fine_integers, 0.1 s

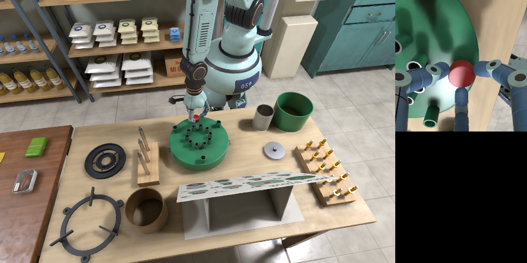R 134 -318 90, 0 1 -100, -66 75 1, 34, tips 0 -24 145, 22 13 147, -21 13 146. Base. Camera 654 -610 766, -52 30 -80, 52 86 -1
13422,-31755,9012,11013,-29422,-133,3386,0,-2437,14548,2198,1286,14651,-2132,1297,14597,0,0,0

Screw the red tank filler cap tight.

13399,-31747,9038,17679,-25944,-129,3362,0,-2385,14552,2126,1293,14622,-2130,1296,14588,-31,-8,0
